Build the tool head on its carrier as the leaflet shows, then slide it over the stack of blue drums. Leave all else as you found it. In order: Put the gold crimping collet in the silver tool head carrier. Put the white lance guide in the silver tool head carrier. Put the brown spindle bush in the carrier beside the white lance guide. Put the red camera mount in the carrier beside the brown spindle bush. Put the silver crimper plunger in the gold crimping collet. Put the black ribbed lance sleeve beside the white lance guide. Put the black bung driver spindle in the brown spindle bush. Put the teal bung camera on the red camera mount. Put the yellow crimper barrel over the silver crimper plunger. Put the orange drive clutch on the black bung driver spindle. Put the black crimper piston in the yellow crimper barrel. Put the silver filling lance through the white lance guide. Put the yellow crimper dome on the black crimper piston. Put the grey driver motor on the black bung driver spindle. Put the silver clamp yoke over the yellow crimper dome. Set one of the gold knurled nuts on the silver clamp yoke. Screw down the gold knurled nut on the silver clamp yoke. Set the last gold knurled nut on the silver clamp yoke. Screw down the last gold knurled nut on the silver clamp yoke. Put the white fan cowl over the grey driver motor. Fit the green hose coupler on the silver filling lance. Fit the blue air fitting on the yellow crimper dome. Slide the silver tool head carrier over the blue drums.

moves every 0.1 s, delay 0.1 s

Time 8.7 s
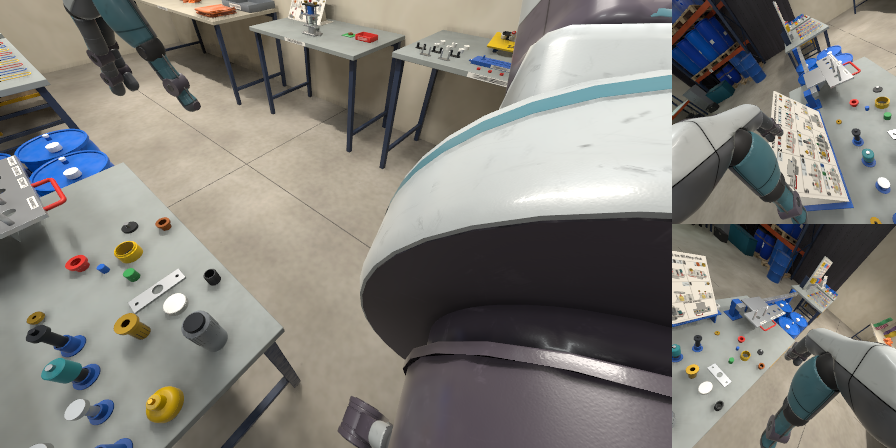C550 R431538349500600501410499543119t521487652i530630654m506630655e566473366 L354551222500600499590499457119t521513652i530370654m506370654e386576130 E435550

B496459517
B496459517
B497459518
B497459518
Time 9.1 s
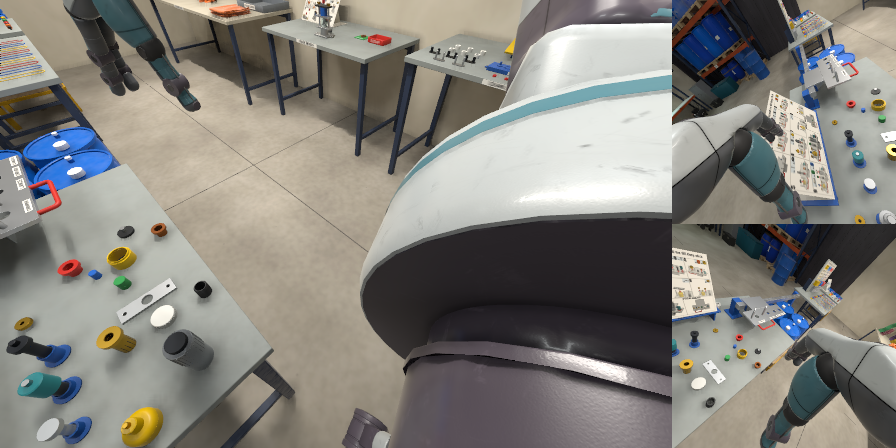C550 R431538349500600501410499543119t521487652i530630654m506630655e566473367 L354551222500600499590499457119t521514652i530370654m506370654e386576130 E435550

B497459517
B497460517
B497461517
B496462517
